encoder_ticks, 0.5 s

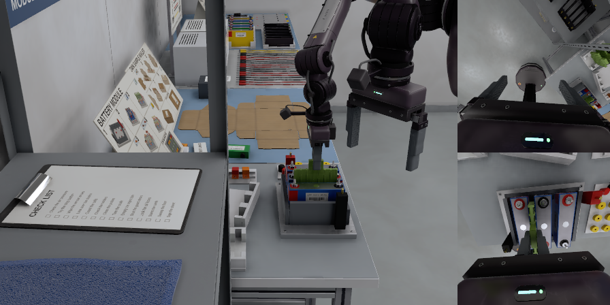R joints 71 107 -112 127 -54 -18 -37, 214 -413 164, 0 0 -100, -65 -76 0, 12. L joints 121 5 -112 78 -78 34 161, 512 -5 438, 0 0 -100, 0 -100 0, 110. Torso joints 916. Base. Camera 1227 492 829, -56 -71 -42, -78 62 -2
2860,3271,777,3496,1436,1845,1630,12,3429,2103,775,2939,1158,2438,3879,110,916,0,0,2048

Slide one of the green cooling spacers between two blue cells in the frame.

2823,3204,722,3440,1539,1825,1610,7,3429,2103,775,2940,1158,2438,3879,110,916,0,0,2048
